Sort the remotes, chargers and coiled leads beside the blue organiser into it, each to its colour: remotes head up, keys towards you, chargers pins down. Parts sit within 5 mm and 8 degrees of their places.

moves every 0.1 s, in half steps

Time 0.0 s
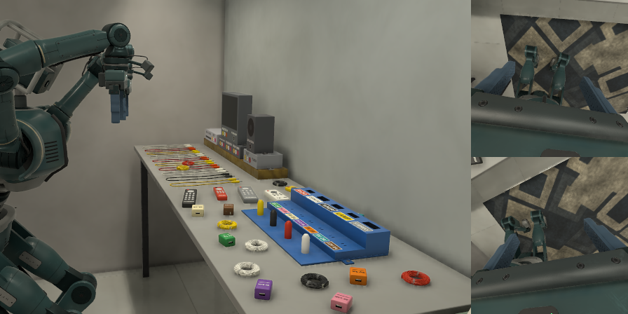C512 R426540557501600500516500401110e367508517 L410548641500600500517500401110e372507705

hold
hold
R501500502504504499500
R500500504509508497500
R501498508518512496500
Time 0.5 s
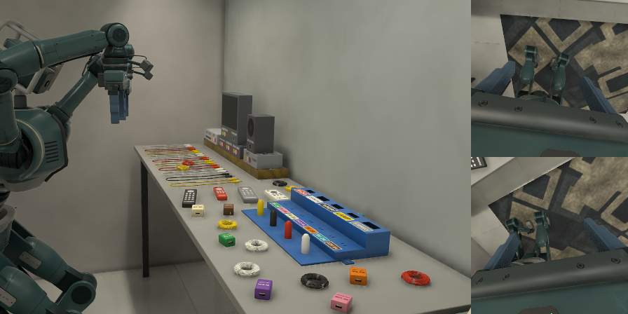C512 R426540558502600505512504401110e366509517 L410548641500600500517499401110e372507705

R500496513524518495500e484508485
R502494518530524495500e477508483
R502488523538528494500e472516476
R505482524547532495500e472524470
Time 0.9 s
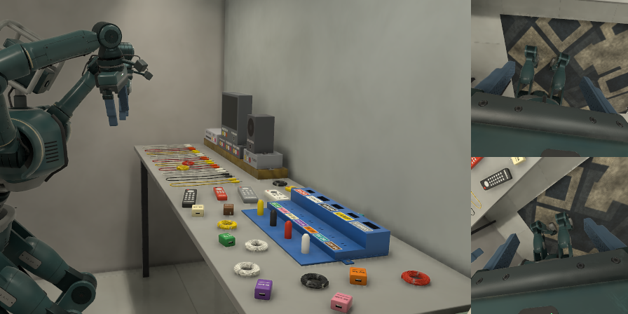C512 R427538562509596528495528404110e362511512 L410548641500600500517499401110e372507705

R506474528554538497500e470528466
R507464530560542501500e470534464
R507452531569544507500e469540462
R509438529579544511500e470548460
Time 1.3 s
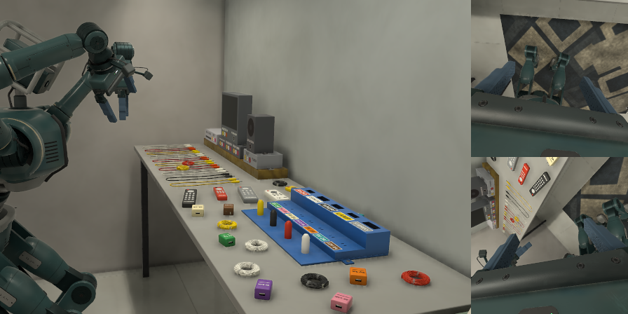C512 R428530568521574563468566433110e356518505 L410548641500600500517499401110e372507705

R509424524588546519500e470554460
R509410514594542529500e475560462
R511398502602538539500e482566464
R514392486607532548500e489572466
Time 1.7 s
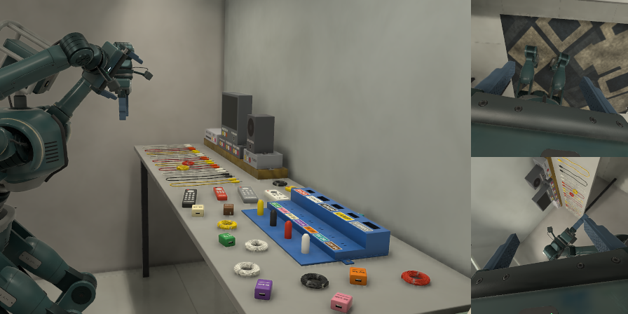C512 R430511570533525591439579500110e351530497 L410548641500600500517499401110e372507705

R517390470614524556500e496578467
R521394454620512565500e507580472
R527406441621500573500
R535424434621488579500
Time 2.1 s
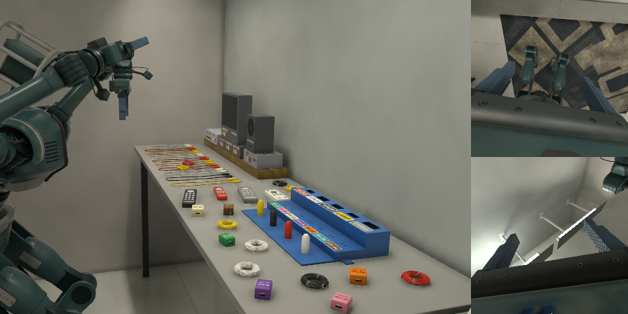C512 R435490560542464583414515550110e351546492 L410548641501600500517499401110e372507705

R546444434622476587500
R559470446616464589500
R568494464614454594500
R574518492609446598500
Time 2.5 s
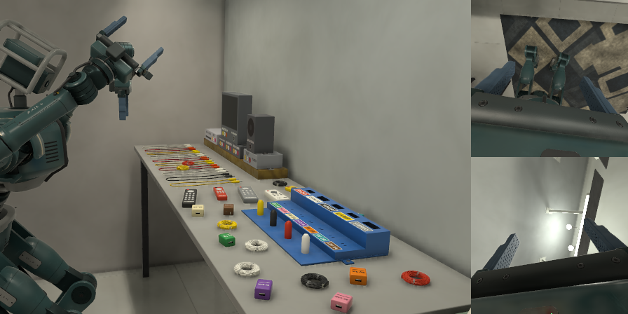C512 R447485551558439554427431501110e360560491 L410548641501600500517499401110e372507705

R572538529599440600500
R568554569591436603500e581530523
R558574598577438606500e576516527
R544592614564446609500e571504529
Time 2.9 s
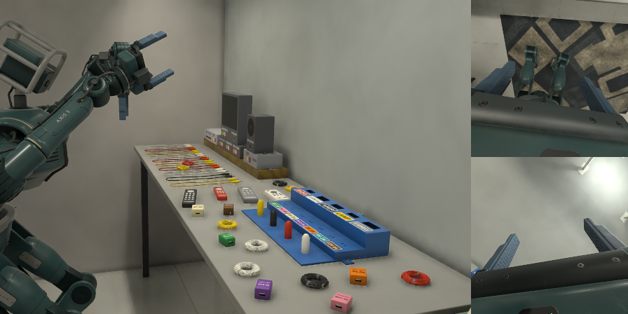C512 R460497567575459552504424435110e376567496 L410548641501600500517500401110e372507705

R535614613546460609500e559490527
R531628595531476606500e547478523
R524638570518492602500e535474519 Le501498502
R513640546509502595500e525472516 Le501502502
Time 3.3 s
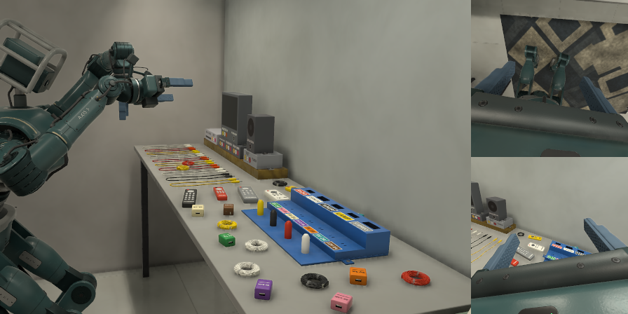C512 R466524586580507559557465426110e387564501 L410548641501600500517500401110e372506705

R498638530503510588500e521470516
R487628517498516582500e518468515
R475618507494522575500e516468513
R468606495489524568500e514468514
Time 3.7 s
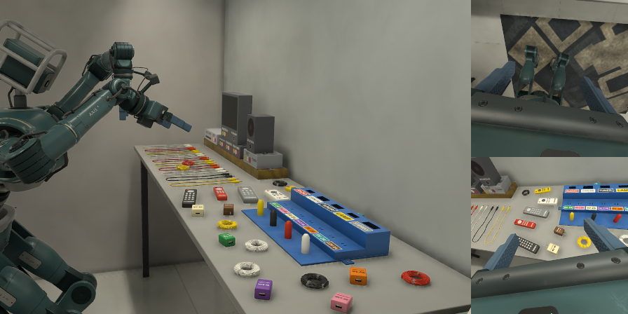C512 R463550589570552548558498419110e390557504 L410548641500600500517500401110e372507705

R463594486487526562500e510470511
R460580478487528556500e509468512
R458566473484528549500e506468511
R461554470483528540500e506474511
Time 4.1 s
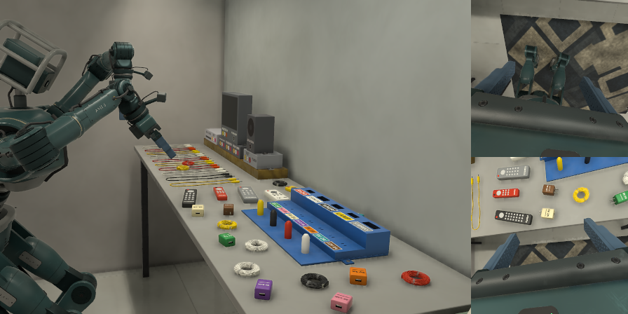C512 R454566584552580529539507408110e392551506 L410548641501600500517500401110e372507705

R463544469483526534500e506478511
R466534470485522529500e503482508
R468526471486520525500e500480506
R476518475488518519500e500484504
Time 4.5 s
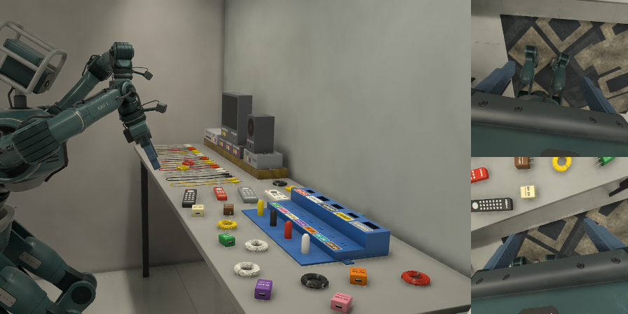C512 R447573578539591512522503403110e392547508 L410548641500600500517500401110e372507705

R482512481490514514500e500484504
R487508488493508509500
R493504494496504506500
R497502497
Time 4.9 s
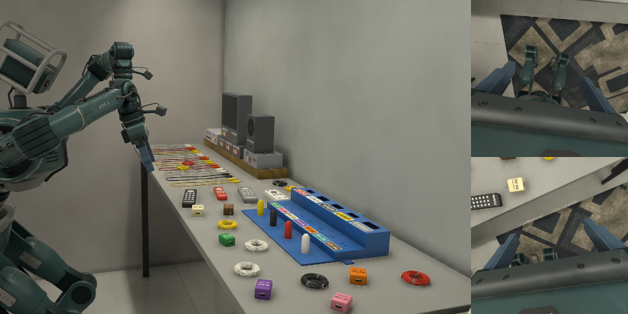C512 R445574575533594506516500401110e392545508 L410548641501600500517500401110e372507705

hold
hold
hold
R508506504498512507460 L504506518500500500465
R515512505499522515460 L507512536
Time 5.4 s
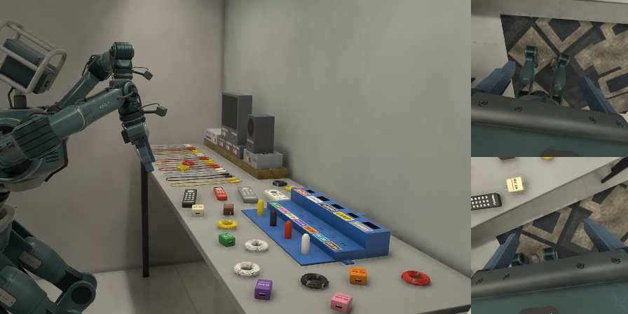C512 R446575575532595504513500401109e393544509 L410548642501600500517500401107e372507706

R521516509499530520460 L513518557499498498500
R522518509499532522460 L517524570500496496500e483518553
R522518509500534523462 L521528586502494493500e476520562
R523516511502534523500 L523532598503492490500e472526568
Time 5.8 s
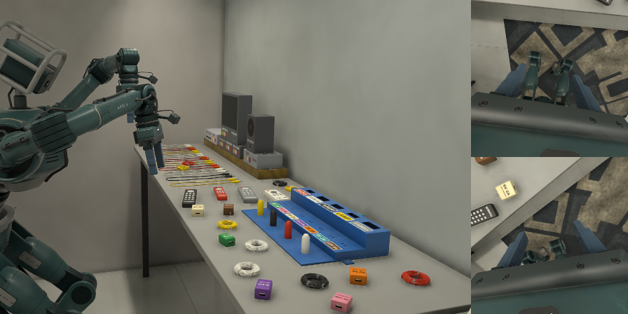C512 R450579577517598499491500400073e400543516 L413553656503600500519499402075e369511717

R521516511504534522500 L525534604503490490500e471532571
R521518511506532521500 L526536605503490490500e467536567
R521518511508532521500 L527534601503490490500e467536561
R522518513508532521500 L525534602502490489500e466538557
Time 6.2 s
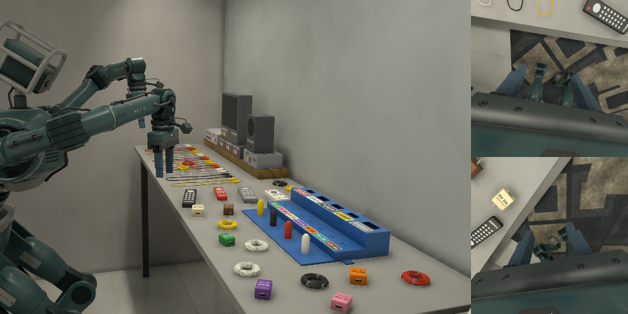C512 R454582580501600500467501406053e406543523 L419560678510599502526499403075e362519731

R523516515509532520500 L525534604504490488500e464538554
R523518515509534520500 L525534604505492490500e465540549
R523518515511534519500 L527536601505492490500e467540542
R523518515513534519500 L527536603505490490500e468542540
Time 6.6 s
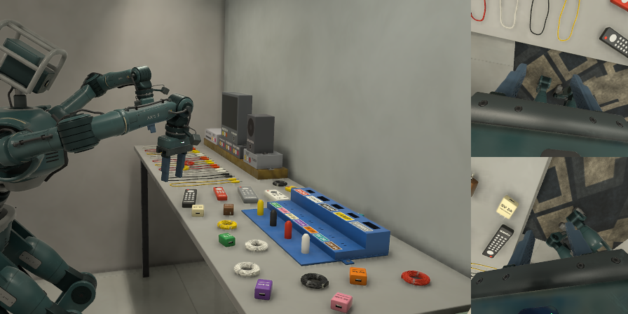C512 R459586583487599508445500416053e410545529 L424568700518598506532500405075e355527741

R521516518515532518500 L525536604505490490500e468540535
R521516518515532518500 L525534604505490490500e469538531
R523518517516534515500 L526538605505490490500e472538527
R523518517516534515500 L527536603505490490500e475536524
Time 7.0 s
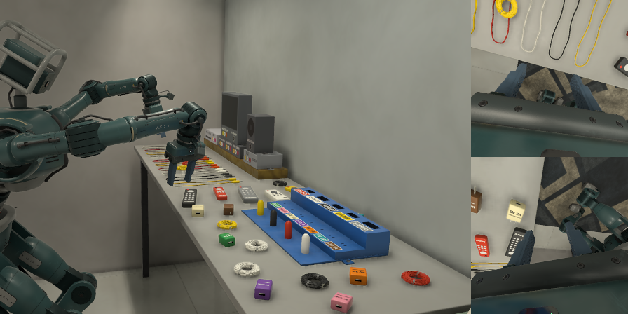C512 R464590586479595523427500432053e413549532 L429575722524596510539500408075e349535748

R523518517517532513500 L526536599505490490500e479532518
R524518519519532512500 L527538601505490490500e480530516
R524518519521532511500 L527538601505490490500
R523518517521532509500 L525538602507490489500
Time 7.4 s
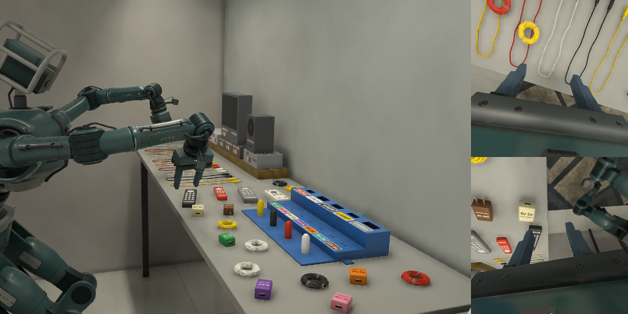C512 R468593590477588541413501451053e414554533 L434583743530594515545500411075e345542752

R523522517521534509500 L525540602507490489500
R522522520521534509500 L527540601507490489500
R520522520522534507500 L527542601505490490500
R520522518521534505500 L528544598505490490500
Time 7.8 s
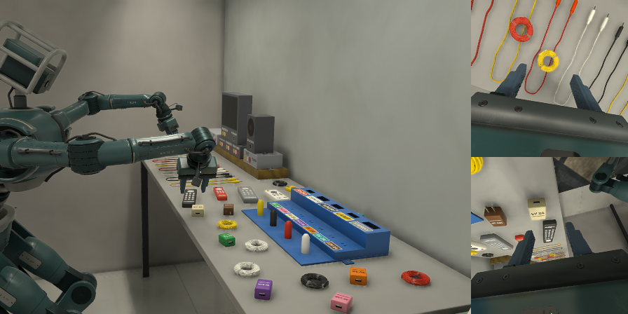C512 R473598594484579559404500474053e413559530 L439592765535591521552500414075e345547753

R514524516520532503500 L525546591505490492500e516510498
R510522516520526503500 L525544578505492492500
R505514509513516501500 L520540559504496494500
L515536539
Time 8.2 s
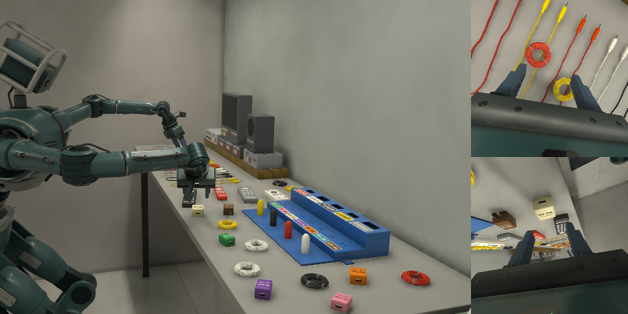C512 R475602597494571571400500492053e411565525 L444601782539589526556500417075e349550753

L509520520
L504506505
hold
hold
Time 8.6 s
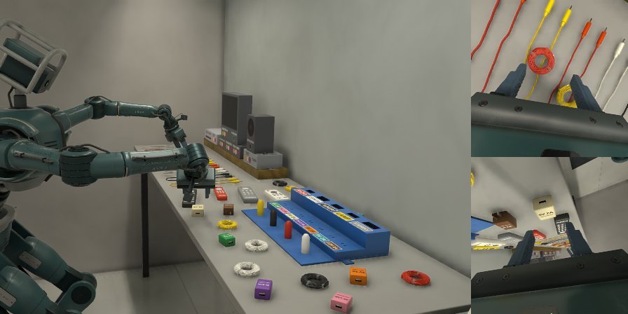C512 R475602597495571571400500492053e410565524 L445604784539588526556500417075e350551752

R504532522498500501500
R506562538
R504566539498500501500
R503544520e504512511
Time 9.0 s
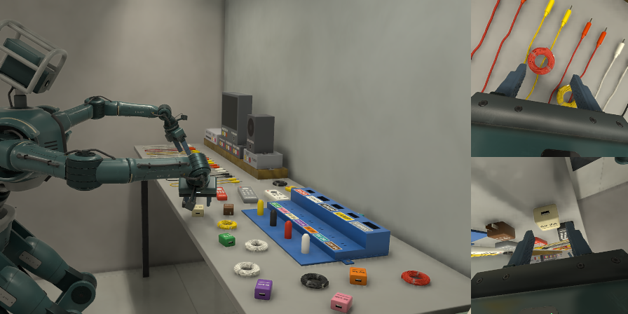C512 R476612603494571570400500492053e413568528 L445604784539588526556500417075e350551752

R500530513
R500520506
R500510504
hold
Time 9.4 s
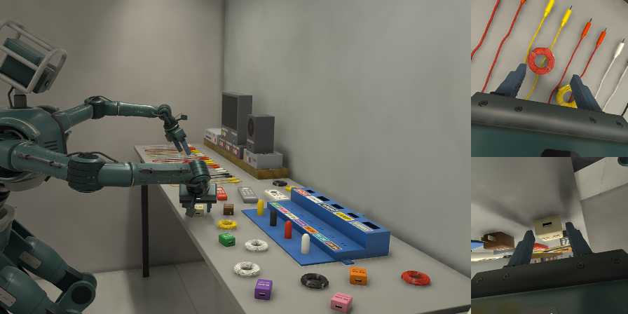C512 R476616605495571570400500492053e413570529 L445604784539588526556500417075e350551752

hold
hold
R500500500500500500460 L506526523
R500500500500500500460 L511550543500498500500
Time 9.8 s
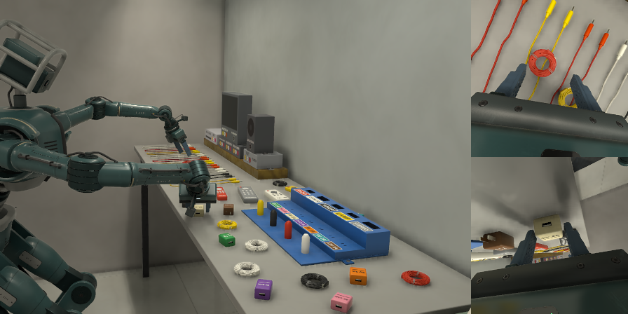C512 R476616605495571570400500492043e413570529 L445607787539588527556500417075e351551752

R500502500500500500460 L512552538
R500500500500500500461 L508532516
L505520502
L503516501
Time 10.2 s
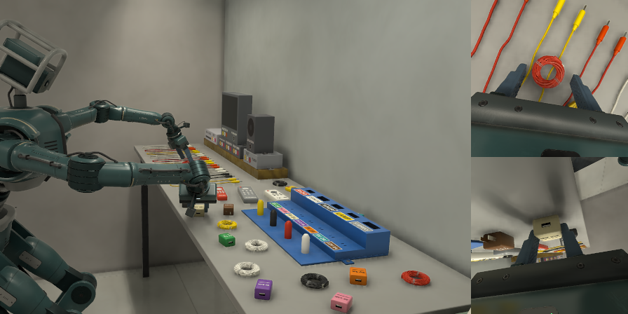C512 R476616605495571570400500492037e413570529 L447614790539588527557500418075e355554751

L503510501
hold
hold
hold
L500500500500500500460
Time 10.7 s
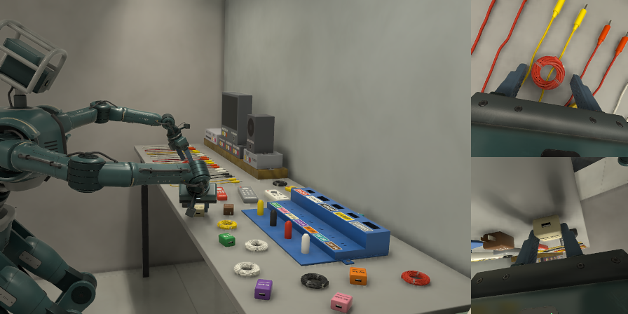C512 R476616605495571570400500492037e413570529 L447615791539588527557500418075e356555751

L500500500500500500460
L500500500500500500460
L500500500500500500460
L500500500500500500460
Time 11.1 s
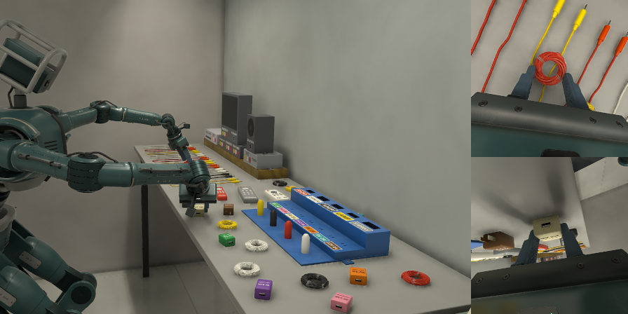C512 R476616605495571570400500492037e413570529 L447615791539588527557500418043e356555751

L500502500500500500460
L500502500500500500466
hold
hold
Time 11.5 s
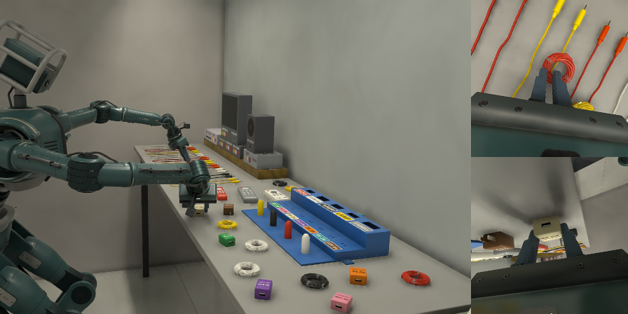C512 R476616605495571570400500492037e413570529 L447615791539588527557500418007e356555751

hold
hold
hold
R500492500498498501500 L499492498
